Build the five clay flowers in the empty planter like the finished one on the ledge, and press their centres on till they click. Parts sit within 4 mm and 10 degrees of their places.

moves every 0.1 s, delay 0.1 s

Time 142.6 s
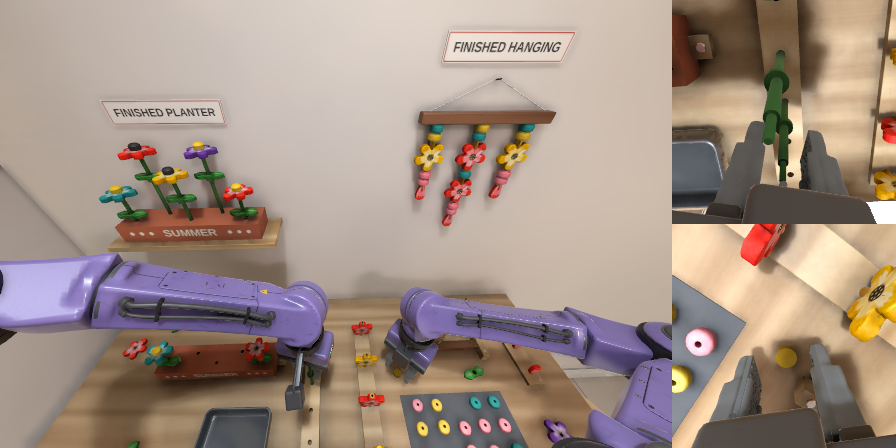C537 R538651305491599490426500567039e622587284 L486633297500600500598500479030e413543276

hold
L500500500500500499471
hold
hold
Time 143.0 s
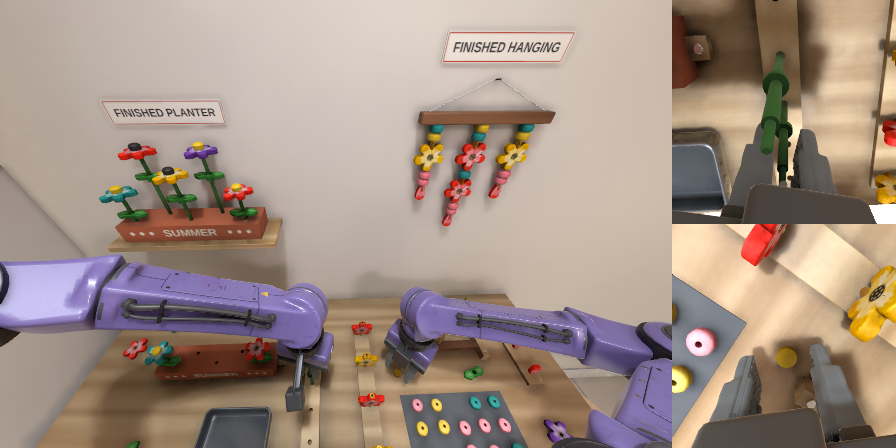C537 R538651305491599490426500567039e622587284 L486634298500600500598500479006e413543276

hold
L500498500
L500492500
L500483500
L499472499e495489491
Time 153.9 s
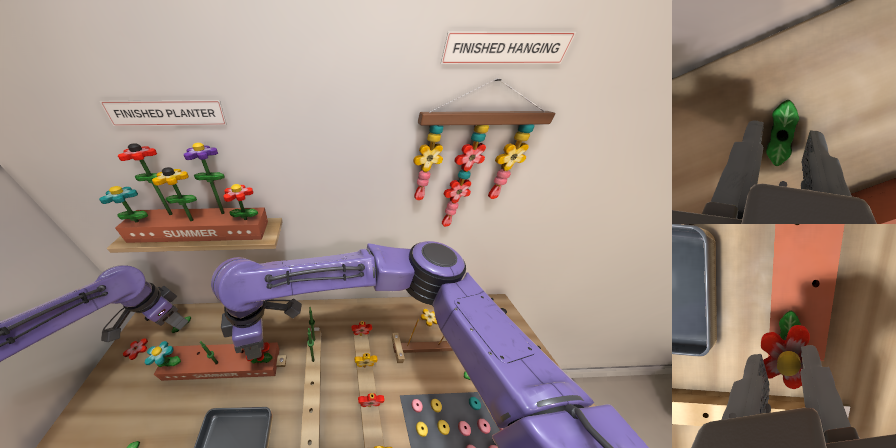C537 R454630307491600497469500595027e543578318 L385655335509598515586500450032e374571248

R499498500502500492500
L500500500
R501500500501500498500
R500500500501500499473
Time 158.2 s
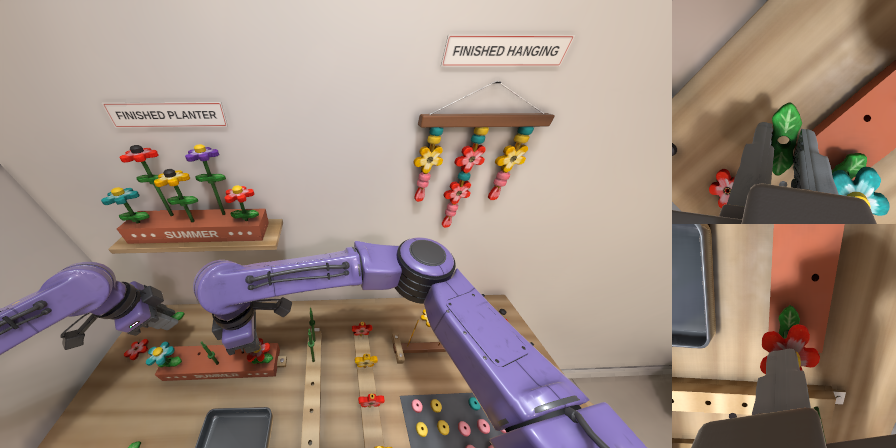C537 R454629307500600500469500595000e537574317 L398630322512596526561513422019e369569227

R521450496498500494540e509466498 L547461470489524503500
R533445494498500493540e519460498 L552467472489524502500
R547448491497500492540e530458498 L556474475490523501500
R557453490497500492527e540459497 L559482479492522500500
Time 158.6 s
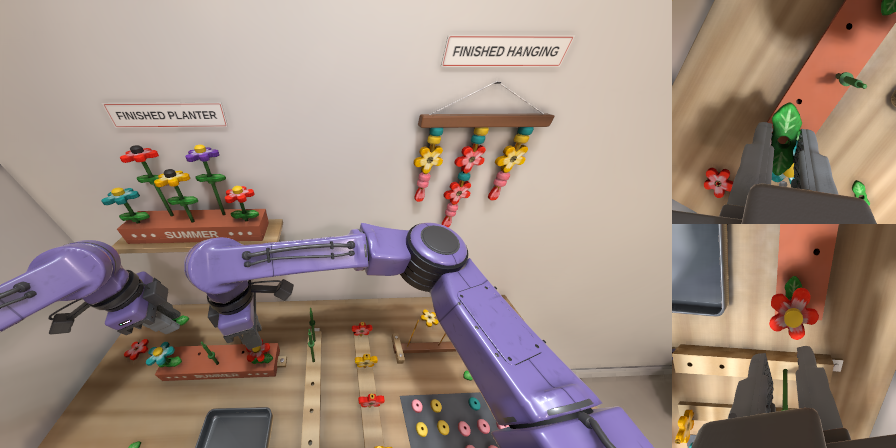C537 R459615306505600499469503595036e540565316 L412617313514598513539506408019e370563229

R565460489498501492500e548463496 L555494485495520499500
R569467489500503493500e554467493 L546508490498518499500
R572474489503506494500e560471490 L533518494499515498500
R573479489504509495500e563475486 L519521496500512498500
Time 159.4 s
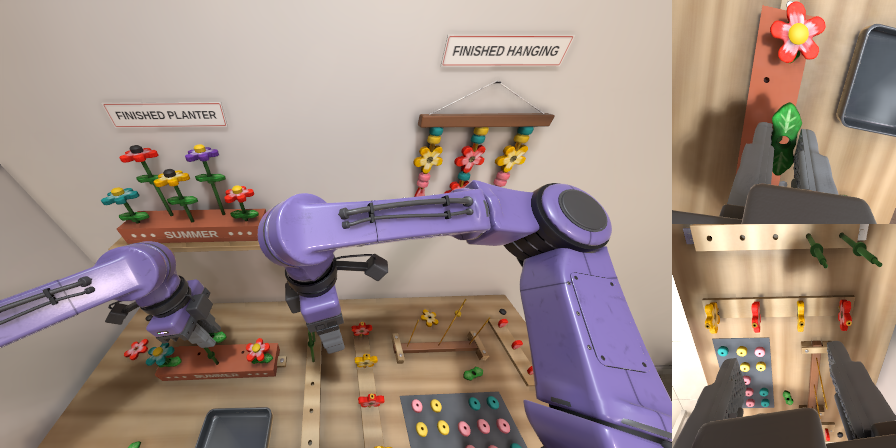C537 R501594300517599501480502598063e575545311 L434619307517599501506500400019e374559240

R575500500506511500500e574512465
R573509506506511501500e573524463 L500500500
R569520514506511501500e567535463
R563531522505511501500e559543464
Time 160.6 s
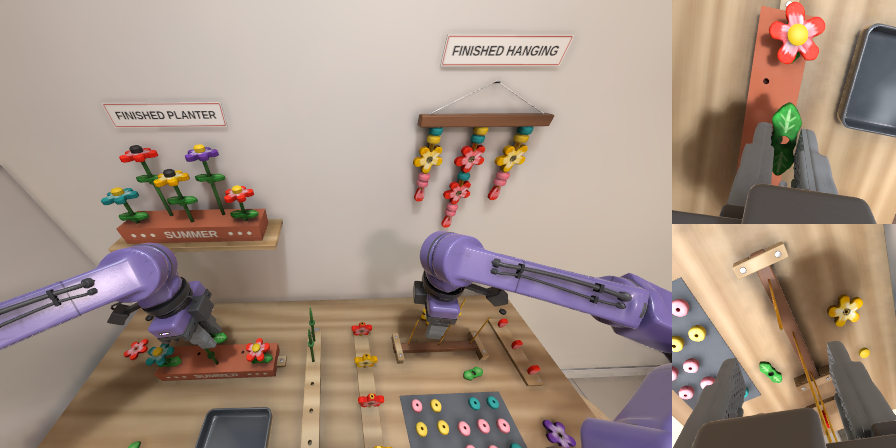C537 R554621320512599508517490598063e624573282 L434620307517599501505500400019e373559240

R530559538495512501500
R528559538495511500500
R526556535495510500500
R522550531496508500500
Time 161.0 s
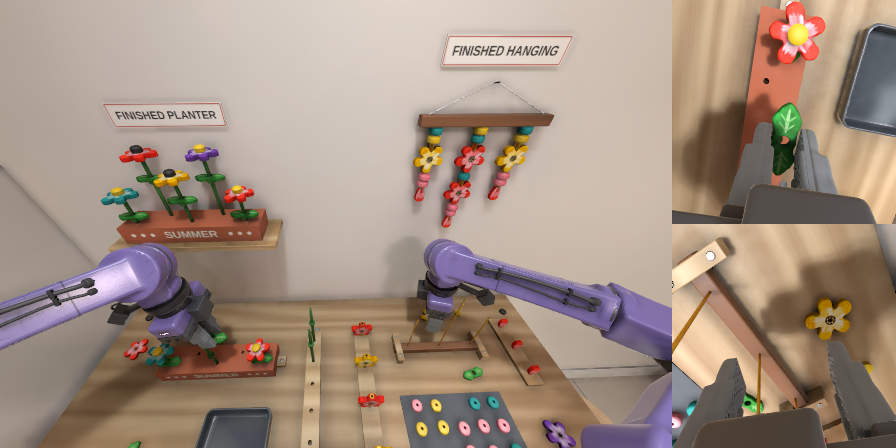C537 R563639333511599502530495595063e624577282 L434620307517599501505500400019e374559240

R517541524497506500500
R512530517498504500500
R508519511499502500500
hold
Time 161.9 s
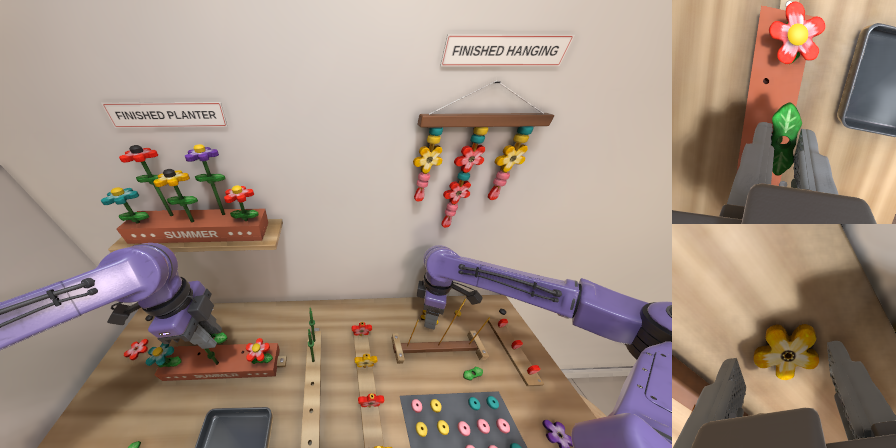C537 R570656343511599496538500593063e621578287 L434620307517599501505500400019e374559240

L491502500500501499500
L482503500
L477505500500501499500
L478506499500501499500
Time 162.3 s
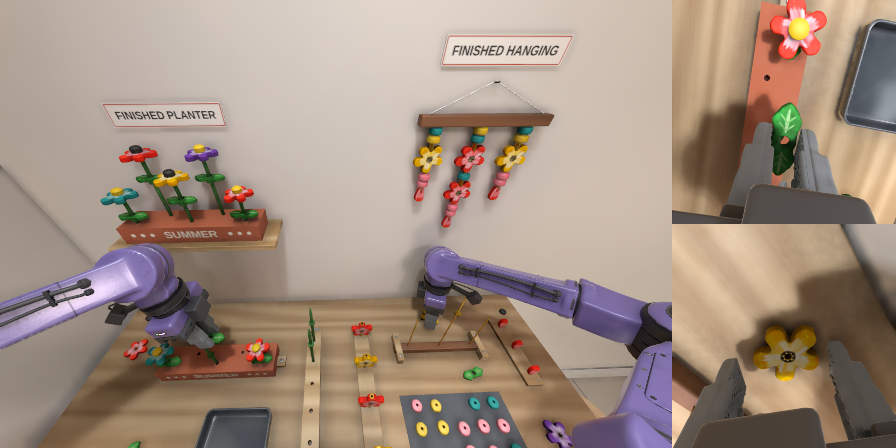C537 R570656343511599496538500593063e620578287 L432620307518598501505500400019e373560239

L485509500
L493512500
L498513500
L500513500
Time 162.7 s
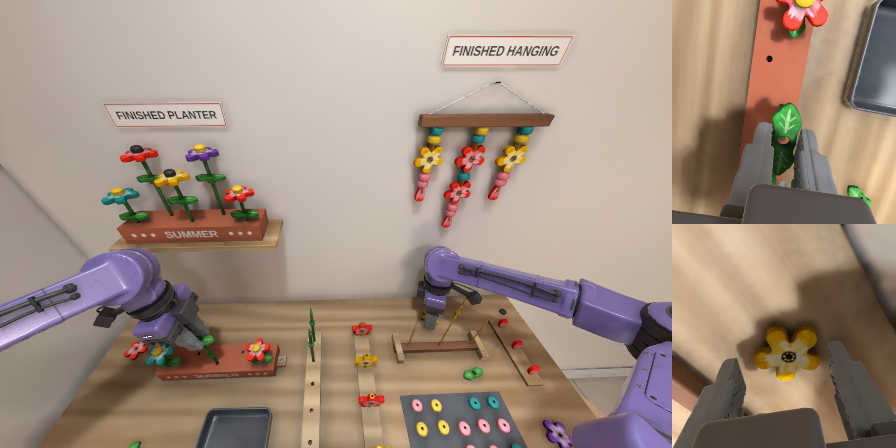C537 R570656343511599496538500593063e621578288 L427623307519598501504500400019e372562236

L500512500
L500511500
L500508500
hold
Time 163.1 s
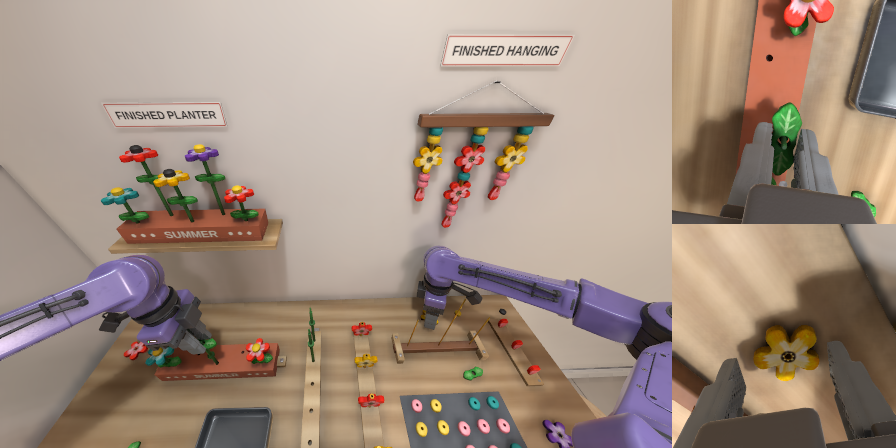C537 R570656343511599496538500593063e621578287 L427627307519598501504500400019e371563236

hold
hold
L499499500
L499493500
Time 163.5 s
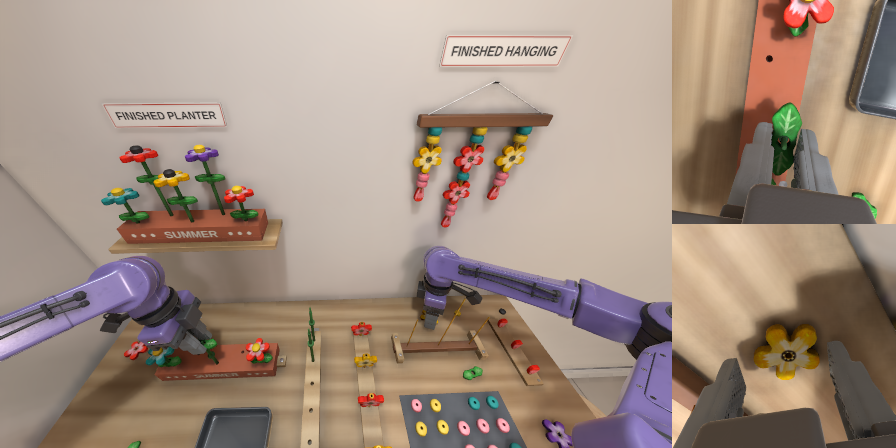C537 R570656343511599496538500593063e620579288 L427627307519598501504500400019e371563236

L500487500
L500482500
L500484499
L501488500
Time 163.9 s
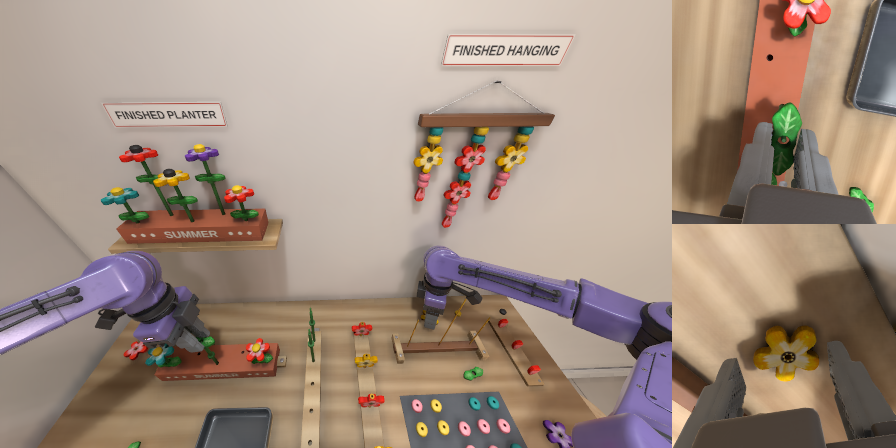C537 R570656343511599496538500593063e621578287 L427623306518598501504500400019e371562236

L507492500e501499503
L515494500
L521496500
L522497500501499500500
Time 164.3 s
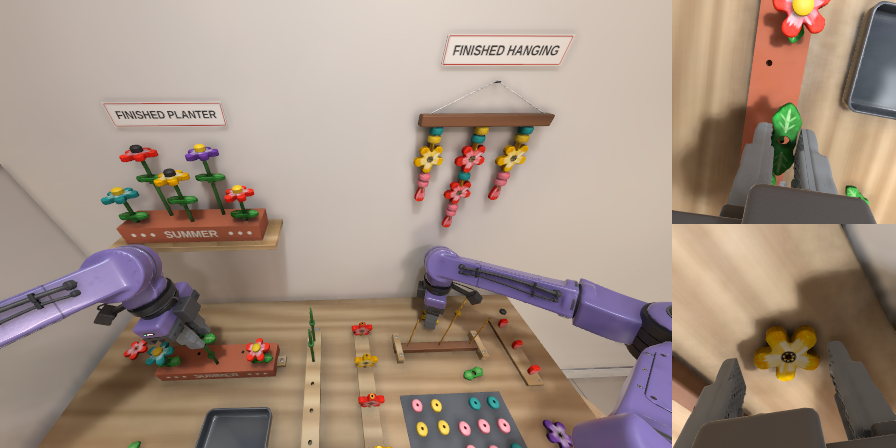C537 R570656343511599496538500593063e621578287 L429620307518598501504500400019e372561236

L517498500
hold
L503499499500500500500
hold
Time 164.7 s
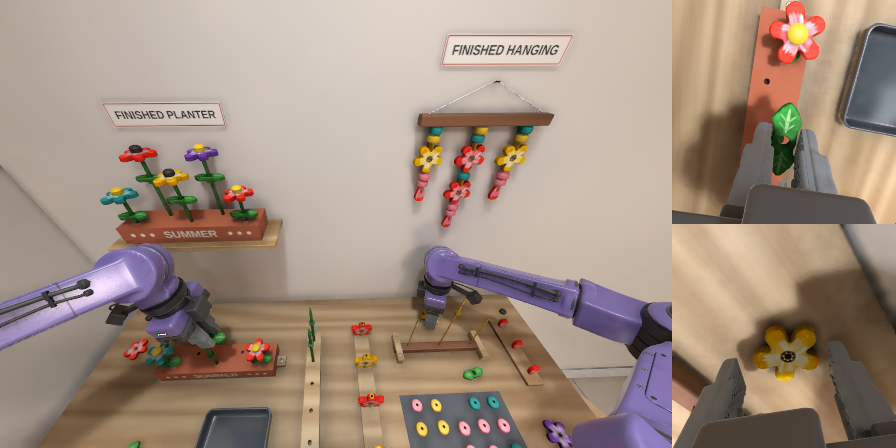C537 R570656343511599496538500593063e621578287 L434620307518598502505501400019e373559239

L500500500
hold
L496501500
L487503500
L480504499500501500500
L478505499
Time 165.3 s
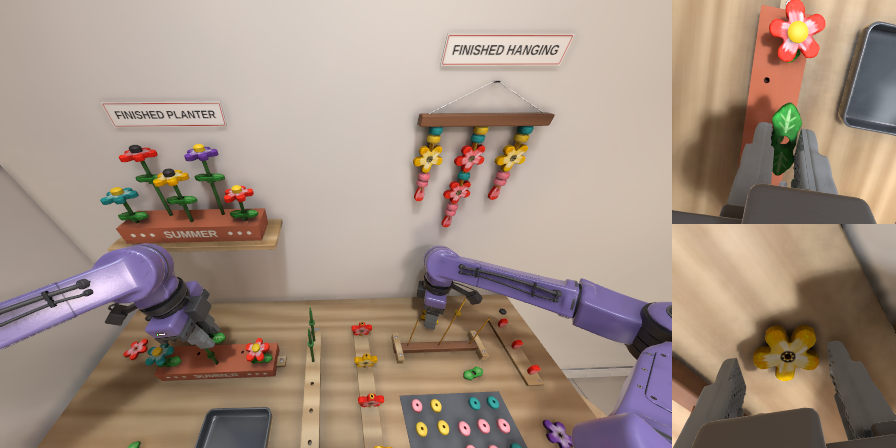C537 R570656343511599496538500593063e621578287 L433620307518598501505500400019e373560239

L482507499
L490511500
L496513501
L499513501
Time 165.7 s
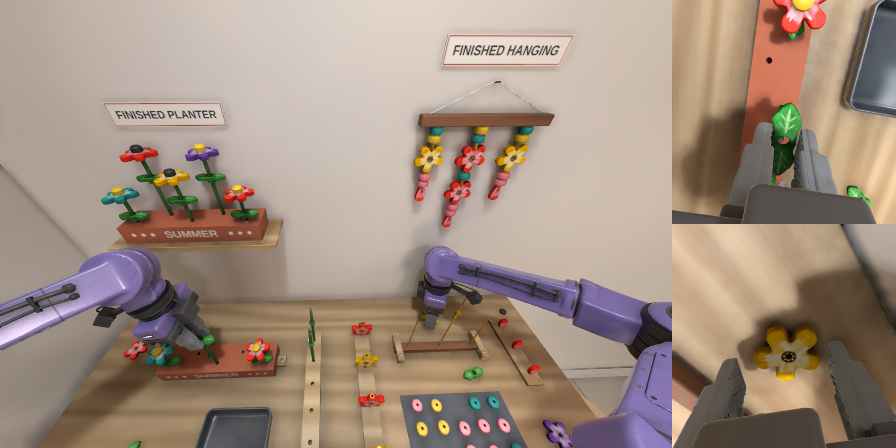C537 R570655343511599496538500593063e621578288 L427622306518598501504500400019e372562236

L500512500
L500512500
L500510499
hold
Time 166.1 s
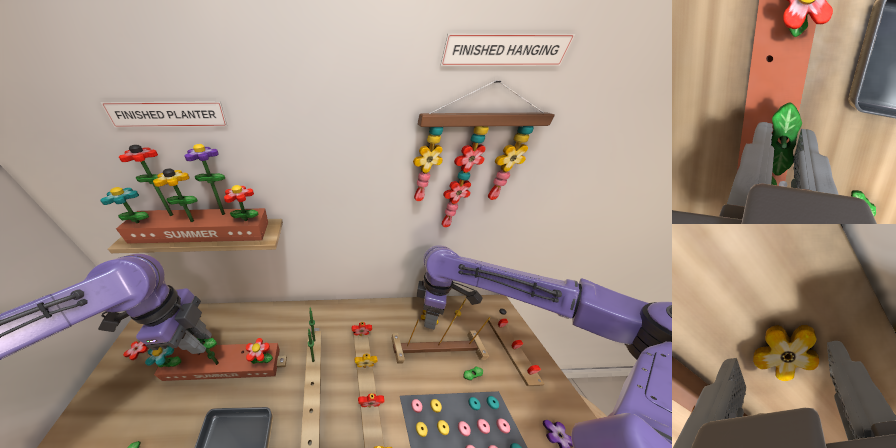C537 R570656343511599496538500593063e621578287 L427626306518598501504500400019e371563236

hold
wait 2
L499501500
L499499500
hold
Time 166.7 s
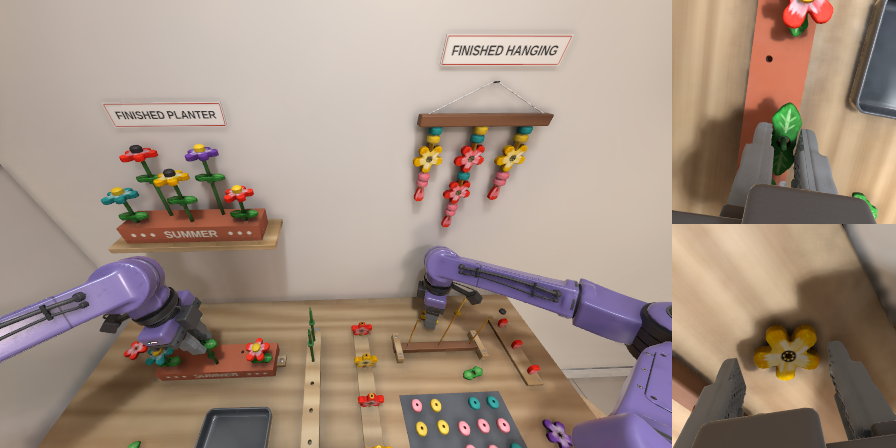C537 R570656343511599496538500593063e621578288 L427627307518598501504501400019e371563236

hold
L500501500
L500504500
hold
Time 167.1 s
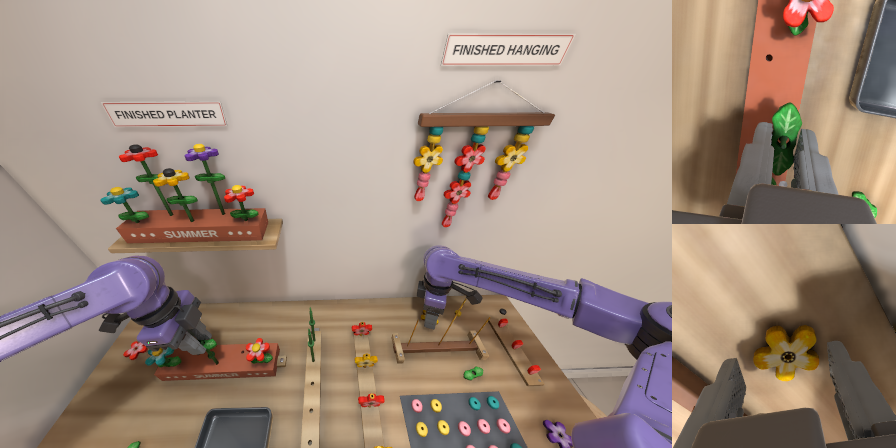C537 R570655343511599496538500593063e621578287 L427627306518598501504500400019e371563236

hold
hold
L499501500
L500499500
L499498500
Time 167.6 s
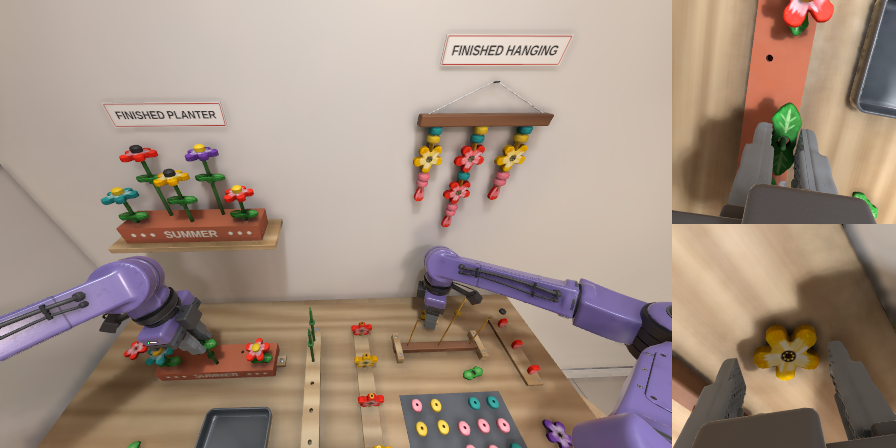C537 R570656343511599496538500593063e621578288 L427627307518598501504501400019e371563236

L500499500
L500501500
L500505500
hold
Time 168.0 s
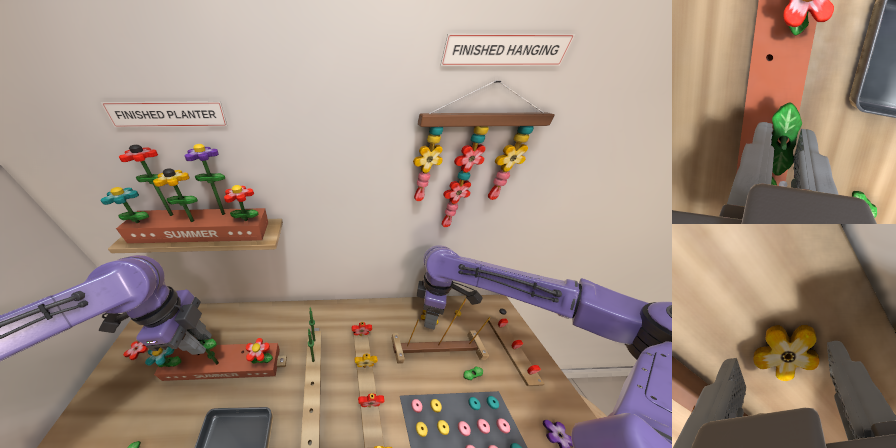C537 R570655343511599496538500593063e621578287 L427627306518598501504500400019e371563236

hold
hold
hold
R500503500 L500508499
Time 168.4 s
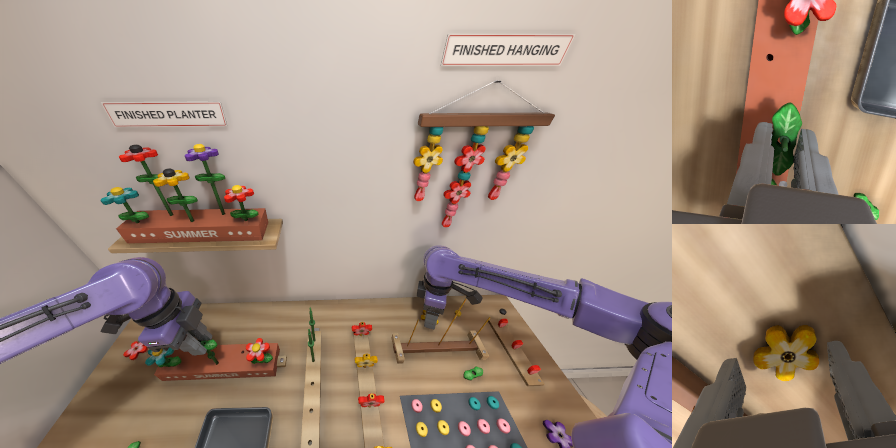C537 R570656343511599496538500593063e621578287 L427628307518598501504500400019e371563236

R500507501 L500517500e499510503
R500511501 L499525500e498511502
R500512501 L499527500
R500510500 L499522500
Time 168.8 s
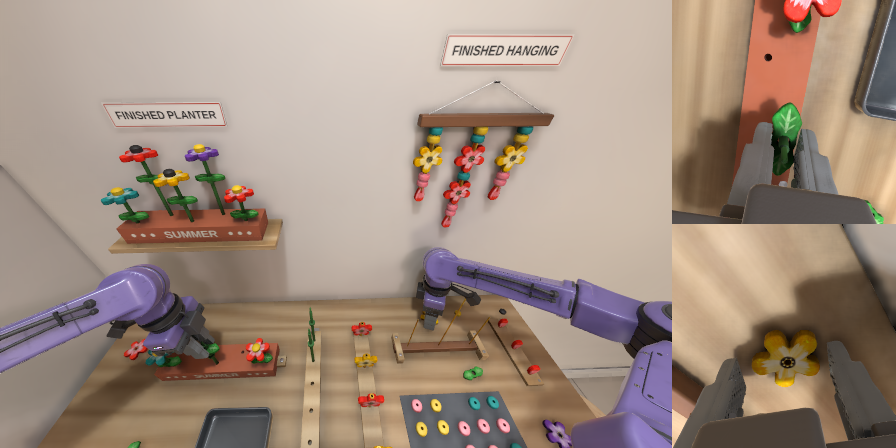C537 R570658343511599496538500593063e620579288 L427633307518598501504500400019e371565237

R500507500 L500515500
R500503500500499500500 L500508500
L500504500
R500500500
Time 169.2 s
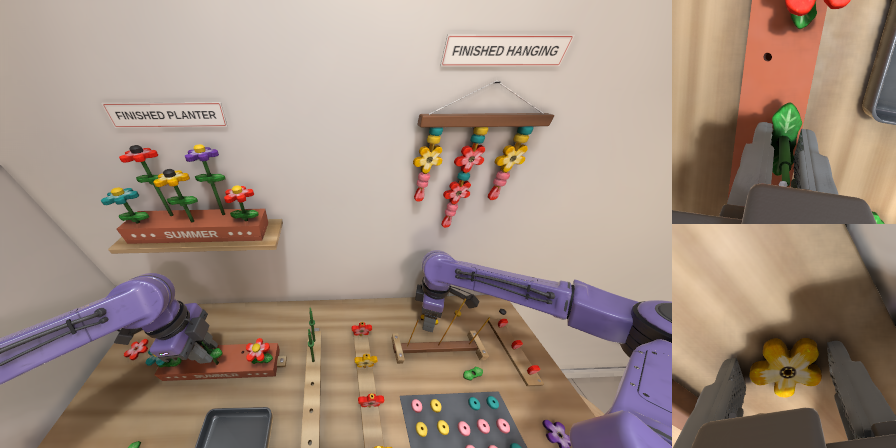C537 R570660343511599496537500593063e620579289 L426638307518598501504500400019e371567237

R500500500500500500460 L500501500500500500517
R500500500500500500460
R500500500500500500460 L500501500
R500500500500500500490
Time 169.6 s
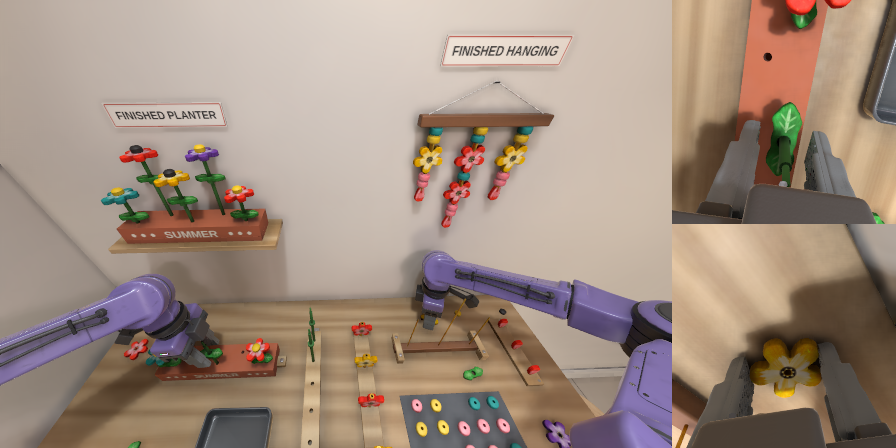C537 R570660343511599496537500593051e620579289 L426638307518598501504500400036e371567238

R500499499500500500490 L500498499
R498492499501499500490 L500492499
R495483498501497500500 L500483500
R488471497504492501500 L500471500
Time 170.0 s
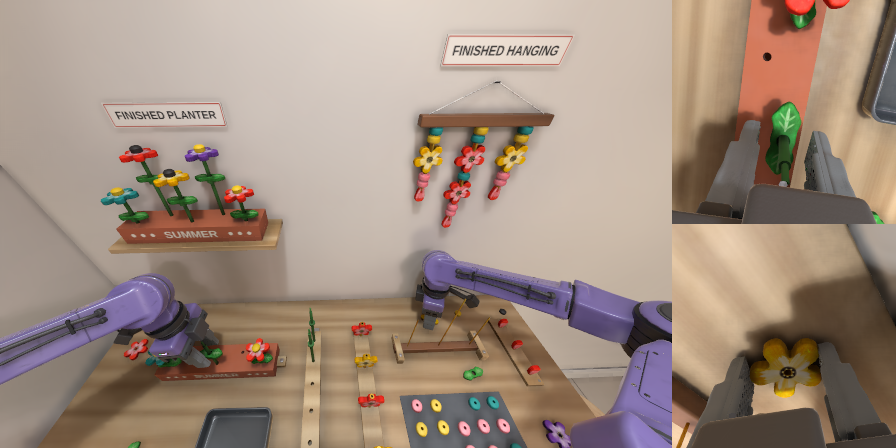C537 R570659343511599496537499593051e620579288 L426637306518598501504500400036e371567237

R481461495506486501500 L500461499
R473453492508481501500e505494493 L497459497
R467448490509478500500e502494496 L493463494500500501500
R463446489509477500500e500493500 L483473488500500502500
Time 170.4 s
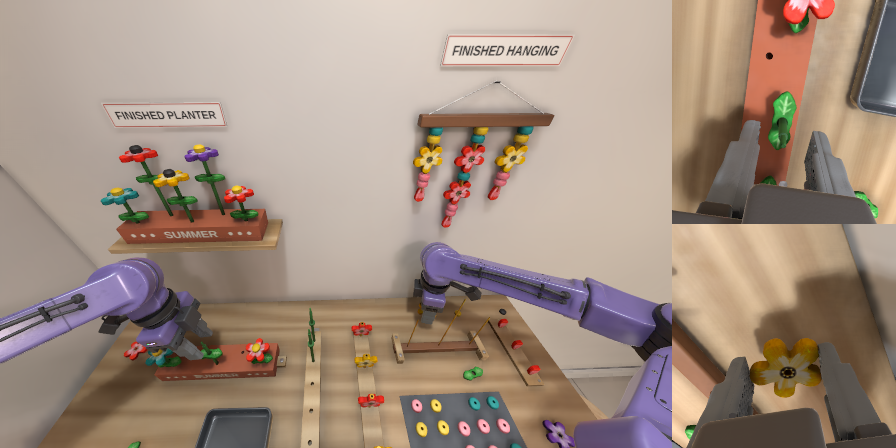C537 R564647341510599504522493597051e621577286 L426626306518598501504501400036e371564235

R461445490510477499500 L472483480499500503494
R460446489510476499500 L460490471499500504500
R458447488510476498500 L452495463499499505500
R456447486507476498500 L449500457500499505500
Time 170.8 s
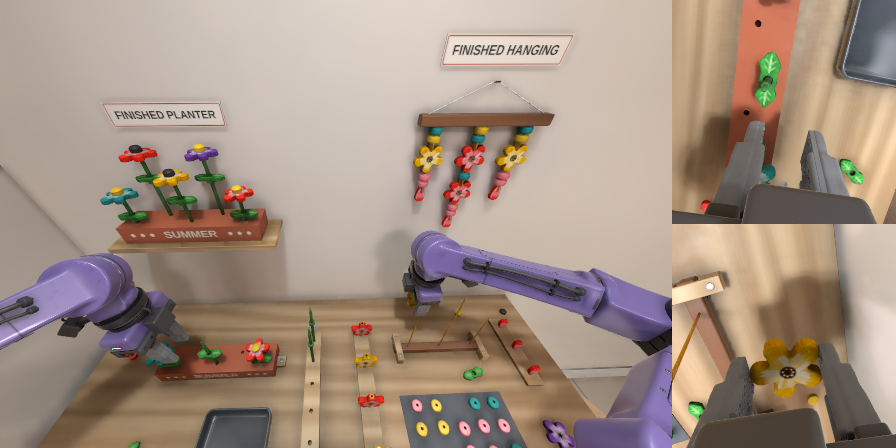C537 R551629338508598518496482598051e621574287 L417620299515599501504501400030e369565227

R453446484505475497500 L448505454500499506500
R450447483503475497500e474475528 L449513453499500506500
R448449482502474497500 L450520454499500506500
R445451481502474497500 L450526456499500506500e515541445
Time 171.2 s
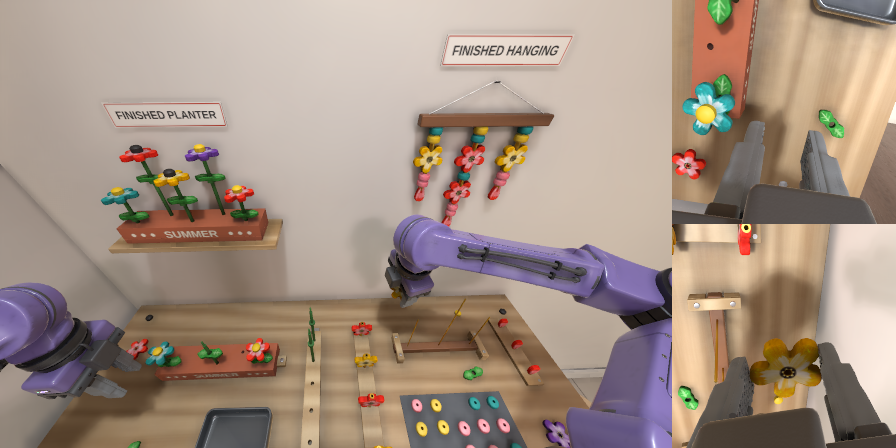C537 R536612333505597526469477592051e615567294 L401621285509600502505501400030e368577208

R443453481502474497500 L450530459499500506500e519537449
R441456479500475496500 L453530464499499506500
R440459478498475496500 L458528470499499506500
R438463478497475496500e445471523 L467524478
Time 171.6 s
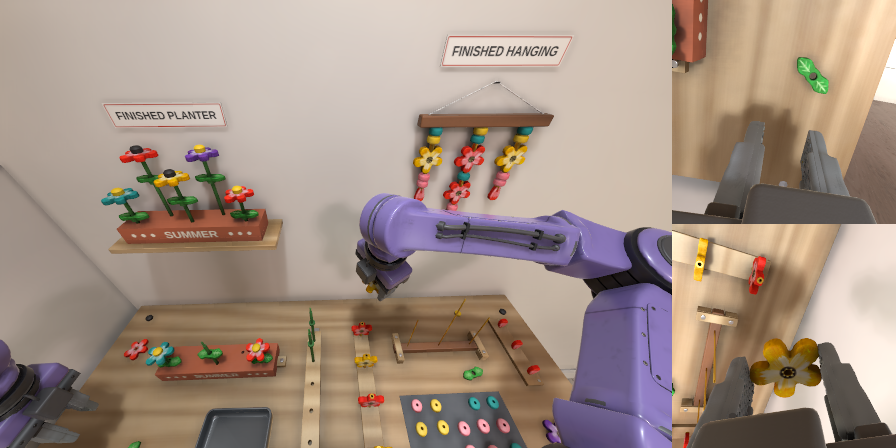C537 R518597326501596528444478580051e603557303 L386630272503600501505501400030e374590191

R436466478497475497500 L477519485499500503500
R434471477497474497500 L487512491
R432475477497474498500e436483514
R430480477497474498500e434488512
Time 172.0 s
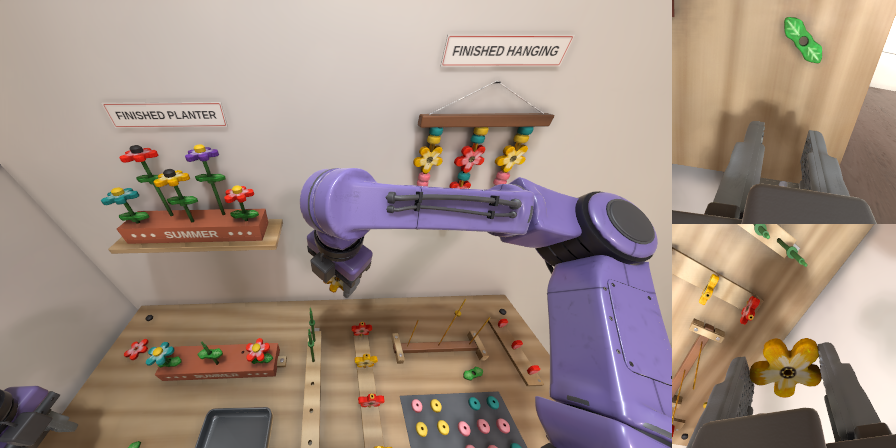C537 R498586319498597524423483561051e584547309 L379636267500600501505501400030e378595185

R429485477496474498500e431494509
R428492477496474497500e429499506
R428499478496475497500e428506503 L500500500
R428506479497475498500e429513501
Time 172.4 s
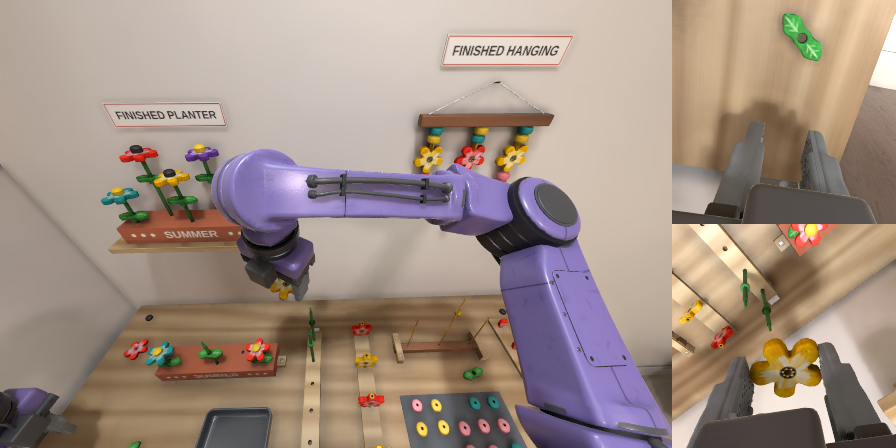C537 R475581311496598519408489537051e562544312 L378636267500600500505500400030e378595184

R429514480497475499500e431520498
R431522482497474498500e433528495
R434531483498474498500
R439540486499474497500
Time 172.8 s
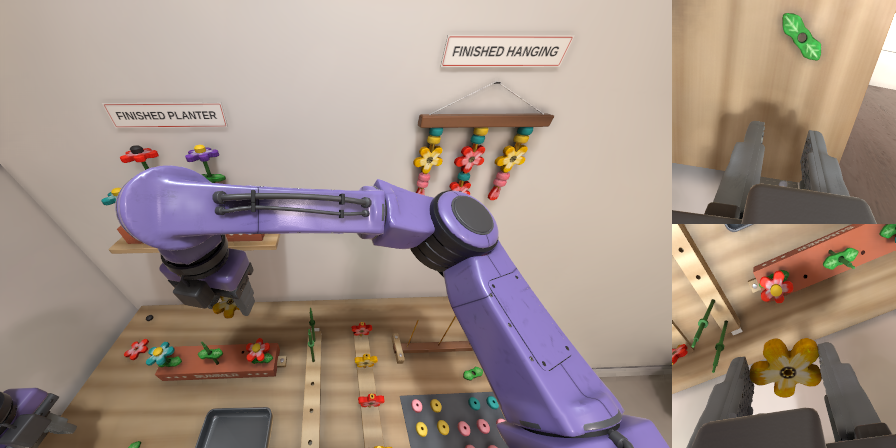C537 R453586304495599514401493510051e539549311 L378636267500600500505500400030e378595184

R445548487500475497500
R453556490501475497500e456546488
R463561492501476498500e467549491
R474560496500483498500e477545493
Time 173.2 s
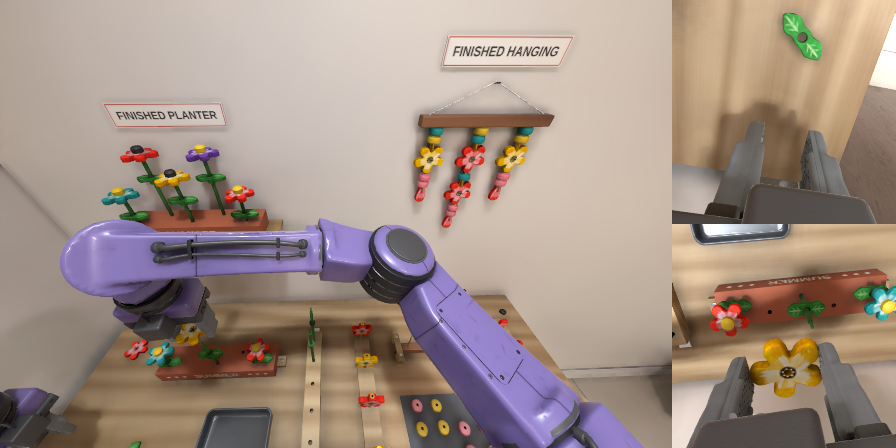C537 R436601299495599512402498482051e521560307 L378636267500600500505500400030e379595184

R484554498500490498500e487535495
R493541500e493526498
R497528500
R500516501
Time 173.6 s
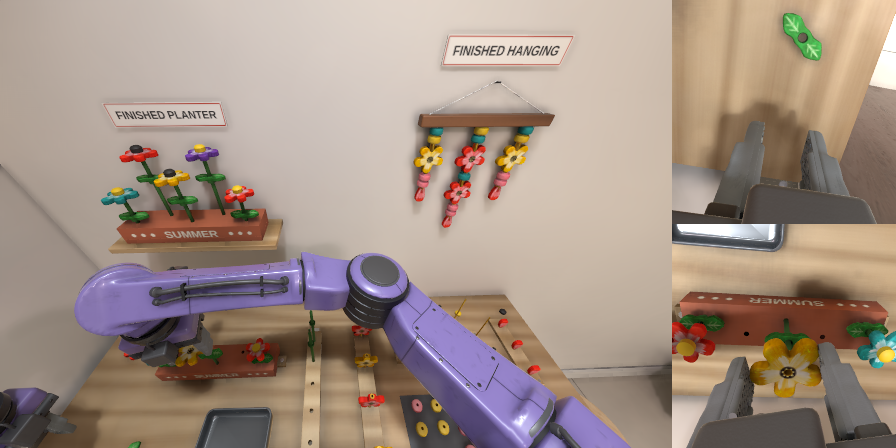C537 R430617298496599511405500470051e515573304 L378636267500600500505500400030e379595184

hold
hold
hold
hold
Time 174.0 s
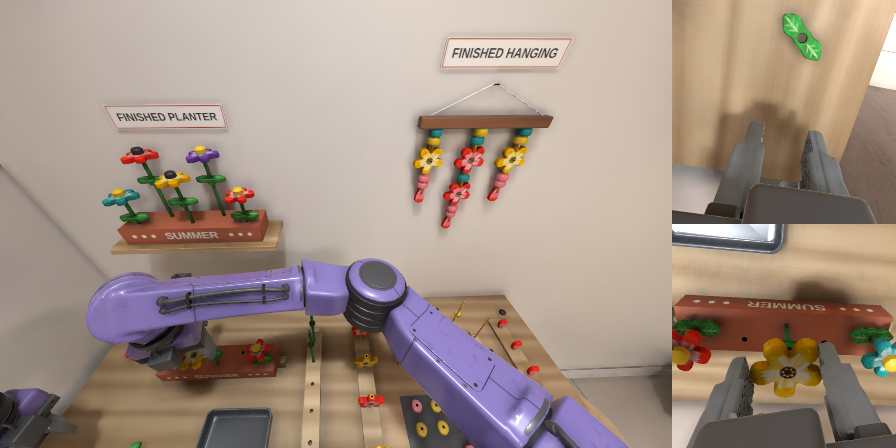C537 R430621298496599511405500470051e515576304 L378637267500600500505500400030e378595184

R498501510 Le499504501
R495503520
R494505525501500500500
R494505523
R496505515
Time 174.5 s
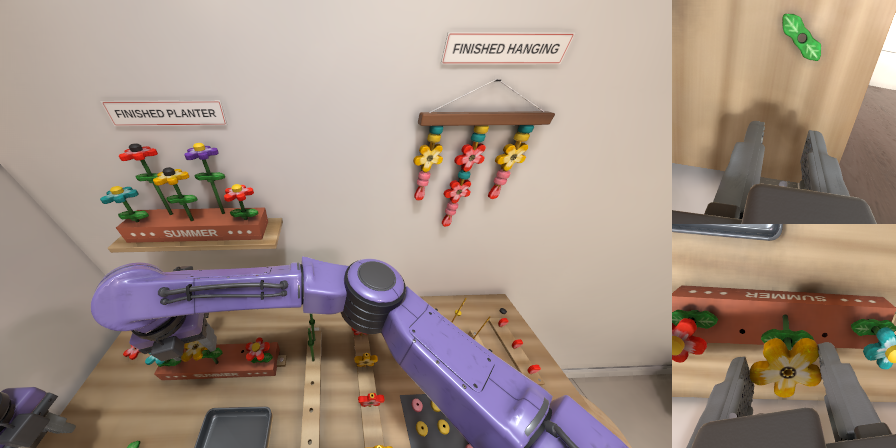C537 R429620303496599511405500470051e514575304 L378635267500600500505500400030e378595184

R498505508
R500506503
R500507501
hold
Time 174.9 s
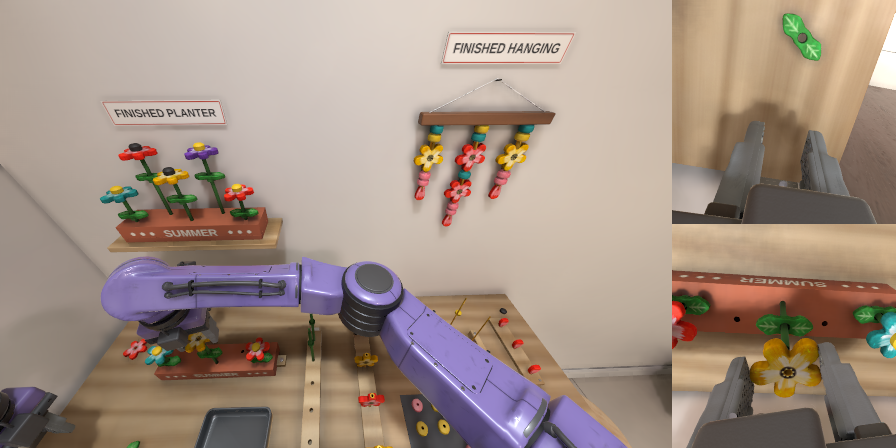C537 R428622307496599512405500470051e513576303 L378635267500600500505500400030e378595184

hold
hold
hold
R501505500
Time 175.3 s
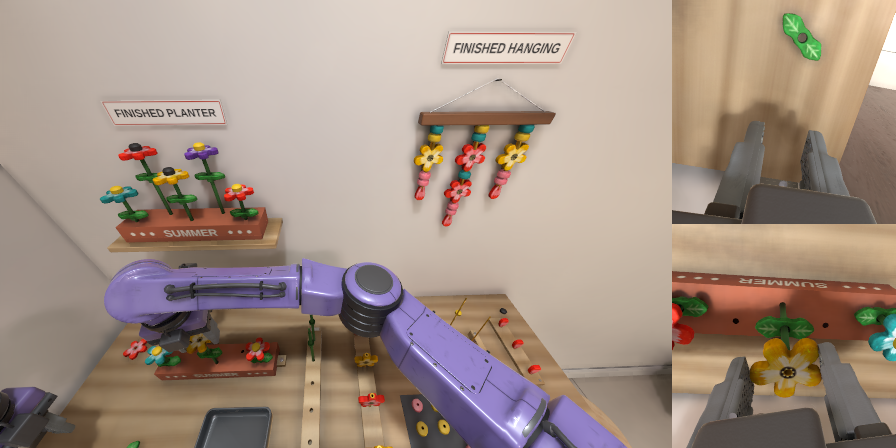C537 R428623307496599512405500470051e513577303 L378635267500600500505500400030e378595184

R501510500
R501511500e499510500
R500508500500500500513e501508500
hold
